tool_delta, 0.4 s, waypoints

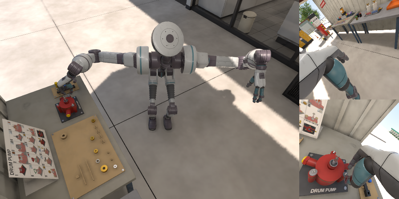R -660 1115 1049, -2 100 -1, -99 -2 -13, 14, tips 21 35 153, 23 83 155, 9 56 89. L 706 971 909, 0 100 0, -2 0 100, 119, tips 21 14 152, 30 -130 154, 6 -130 154. Base. Camera 1230, 0 75 66, 100 0 0

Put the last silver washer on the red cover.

R554470432500501470504t500497500i499501500m500499503 L500500500 B500500500
